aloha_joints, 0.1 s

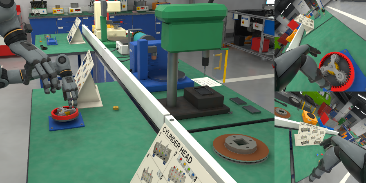R joints 84 104 -58 119 -97 87 -114, 480 -295 1255, 0 0 -100, 87 -50 0, 96, tips 17 -13 122, 29 106 123, 6 107 125, -18 107 121. L joints -8 36 20 97 -107 89 108, 423 358 934, -1 0 -100, -50 87 1, 96, tips 17 13 122, 29 -106 123, 6 -107 125, -13 -40 67. Torso joints 745. Base. Camera 756 -1211 1559, 2 94 -34, 100 -2 -1
[-0.146, 0.633, 0.356, 1.689, -1.873, 1.554, 1.886, 1.00, 0.017, 0.013, 0.122, 0.029, -0.106, 0.123, 0.006, -0.107, 0.125, -0.013, -0.040, 0.067, 1.458, 1.815, -1.015, 2.081, -1.699, 1.523, -1.990, 1.00, 0.017, -0.013, 0.122, 0.029, 0.106, 0.123, 0.006, 0.107, 0.125, -0.018, 0.107, 0.121, 0.745, 0.000, 0.000, 0.000]

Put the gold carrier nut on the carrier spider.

[-0.128, 0.638, 0.356, 1.687, -1.877, 1.555, 1.914, 1.00, 0.017, 0.010, 0.123, 0.029, -0.103, 0.124, 0.006, -0.103, 0.125, -0.013, -0.040, 0.066, 1.457, 1.814, -1.016, 2.080, -1.700, 1.523, -1.990, 1.00, 0.017, -0.013, 0.122, 0.029, 0.106, 0.124, 0.006, 0.107, 0.125, -0.018, 0.107, 0.121, 0.745, 0.000, 0.000, 0.000]
